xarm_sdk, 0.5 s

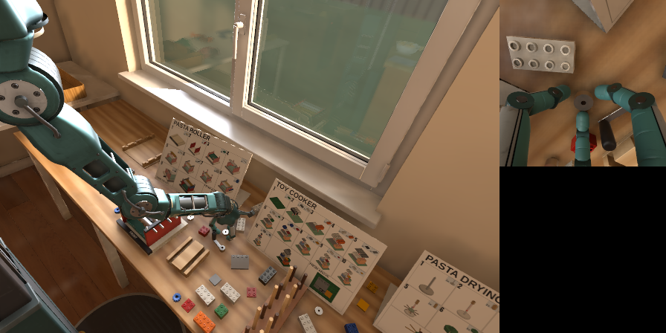R 482 -106 16, 0 0 -100, -99 -16 0, 38, tips 0 -27 152, 23 13 153, -24 14 153. Base. Camera -19 -530 918, 63 44 -64, 64 -77 10
arm.set_servo_cartesian([482.5, -105.6, 16.2, -180.0, 0.1, -81.0])
arm.set_gripper_position(216)
arm.move_thumb(0.0, -27.0, 152.5)
arm.move_index(23.3, 13.4, 152.6)
arm.move_middle(-23.6, 13.6, 152.6)
base.move(0.0, 0.0, 0.0)

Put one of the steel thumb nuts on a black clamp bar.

arm.set_servo_cartesian([482.2, -105.5, 15.2, -179.9, 0.0, -81.0])
arm.set_gripper_position(158)
arm.move_thumb(0.0, -22.0, 152.5)
arm.move_index(19.2, 10.4, 152.5)
arm.move_middle(-19.5, 10.6, 152.5)
base.move(0.1, 0.0, 0.0)
